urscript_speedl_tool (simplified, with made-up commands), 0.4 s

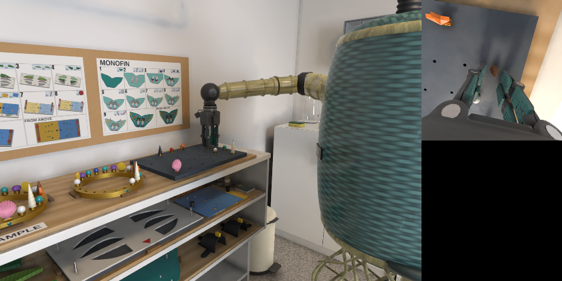R -4 280 1230, 0 100 0, 79 0 61, 34. Base. Camera 1162, 0 21 98, 100 0 0

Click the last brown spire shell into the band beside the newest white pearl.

speedl(in_tool([0.002, 0.000, 0.030, 0.00, 0.00, 0.00]), a=5)
rq_move(178)
set_base([0.000, 0.000, 0.000])
